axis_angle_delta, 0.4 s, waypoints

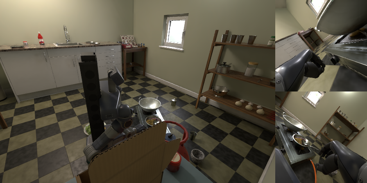R 279 -50 337, 47 25 -85, 75 40 53, 31, tips 15 24 124, 21 69 126, 4 70 126, -13 70 121, -28 72 109. L 370 582 98, 28 50 -82, -40 -72 -57, 0, tips 14 -43 123, 22 -51 126, 4 -51 125, -13 -51 122, -27 -53 109. Base. Camera -72 -959 1241, 28 85 -44, 95 -30 3

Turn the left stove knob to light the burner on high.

right position: 0.0 0.0 0.0; gripper: 3.0; thumb: 0.0 0.0 0.0; index: 0.0 0.0 0.0; middle: 0.0 0.0 0.0; ring: 0.0 -0.1 0.0; little: 0.0 -0.1 0.0
left position: 3.5 -0.1 -1.7; rotation: -0.06 0.32 -0.95 0.1; thumb: 0.1 -0.2 0.0; index: 0.0 0.2 0.0; middle: 0.0 0.1 0.0; little: 0.0 -0.1 0.0
base: 0.0 0.0 0.0
